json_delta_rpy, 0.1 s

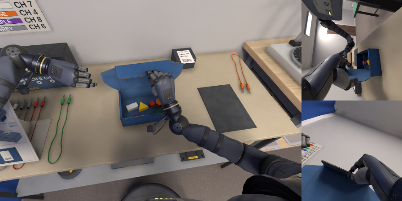R 530 -66 223, 93 35 -9, 10 0 100, 0, tips 15 42 124, 16 54 126, 6 45 63, -10 43 56, -22 42 51. L 546 160 199, 39 -60 -69, 74 65 -15, 18, tips 15 -23 124, 15 -70 126, 6 -44 74, -10 -40 66, -22 -39 60. Camera 121 -11 617, 58 -9 -81, -15 -99 0

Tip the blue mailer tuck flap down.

{"right": {"thumb": {"thumb_x": -0.5, "thumb_y": -6.8, "thumb_z": 2.0}, "index": {"index_x": -1.0, "index_y": 8.0, "index_z": 2.5}}}
